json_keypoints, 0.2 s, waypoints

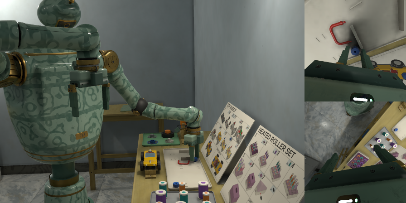R 387 -139 386, 0 0 -100, 0 100 0, 110. L 357 505 27, 2 1 -100, -1 100 1, 35. Base. Camera 1130 -748 569, -62 76 -17, 78 63 -4
{"right": {"points": [387.8, -138.5, 506.2, 387.3, -203.6, 386.2, 387.4, -73.6, 386.1]}, "left": {"points": [354.4, 504.1, 147.1, 356.4, 532.2, 27.3, 356.8, 477.7, 27.0]}, "base": [0.0, 0.0, 0.000]}

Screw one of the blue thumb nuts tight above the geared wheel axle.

{"right": {"points": [387.8, -139.0, 506.0, 387.7, -204.0, 386.0, 387.7, -74.0, 386.0]}, "left": {"points": [353.8, 503.5, 146.5, 356.2, 522.9, 26.7, 356.4, 486.1, 26.4]}, "base": [0.2, -0.4, -0.001]}
